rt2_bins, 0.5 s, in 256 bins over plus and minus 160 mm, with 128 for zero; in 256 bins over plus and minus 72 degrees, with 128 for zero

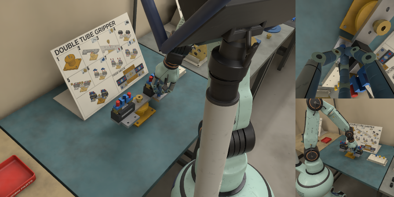R 313 -194 111, 20 0 -98, 98 -3 20, 0, tips 0 -8 148, 7 4 148, -7 4 148. Base. Camera -126 570 889, 39 -61 -69, -79 -60 8

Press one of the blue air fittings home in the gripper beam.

0 128 128 119 128 128 128 253 128 135 123 118 122 120 139 122 119 128 128 128
